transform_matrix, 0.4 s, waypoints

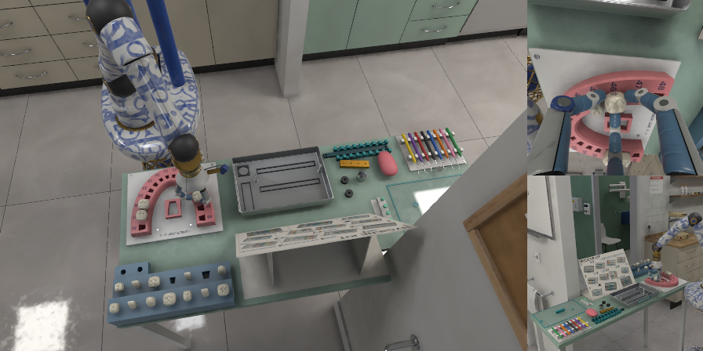R 428 164 61, 1 -2 -100, 88 -47 2, 32, tips 0 -24 146, 20 12 146, -22 13 146. Base. Camera 944 253 1030, -48 11 -87, 21 98 0
matrix: 0.470 0.882 0.009 0.428 0.882 -0.470 -0.022 0.164 -0.015 0.018 -1.000 0.061; gripper: 0.032; thumb: 0.000 -0.024 0.146; index: 0.020 0.012 0.146; middle: -0.022 0.013 0.146
base: 0.000 0.000 0.000

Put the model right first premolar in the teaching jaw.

matrix: 0.356 0.935 0.013 0.444 0.934 -0.355 -0.029 0.150 -0.023 0.022 -0.999 0.109; gripper: 0.036; index: 0.022 0.013 0.146
base: 0.000 -0.001 0.000
